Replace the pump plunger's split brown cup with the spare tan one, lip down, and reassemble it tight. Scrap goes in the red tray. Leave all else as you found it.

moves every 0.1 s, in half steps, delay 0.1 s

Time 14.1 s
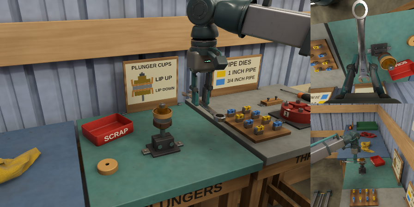C522 R530561403500600500402500482017e550508388

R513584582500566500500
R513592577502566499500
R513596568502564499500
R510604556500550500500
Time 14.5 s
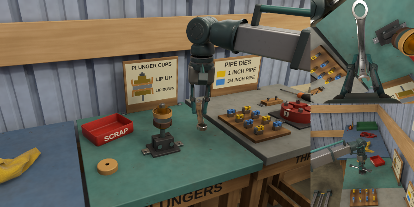C522 R532575416500600500402500519017e551520399

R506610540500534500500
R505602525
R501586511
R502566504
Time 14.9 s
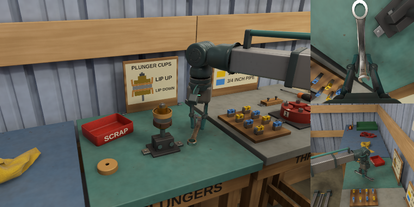C522 R533590421500600500406501533017e551532404

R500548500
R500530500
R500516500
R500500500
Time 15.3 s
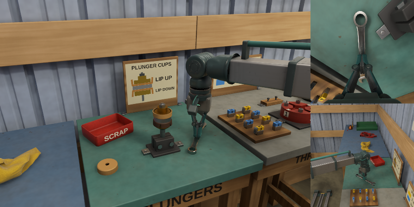C522 R533597421500600500406500533000e551539404

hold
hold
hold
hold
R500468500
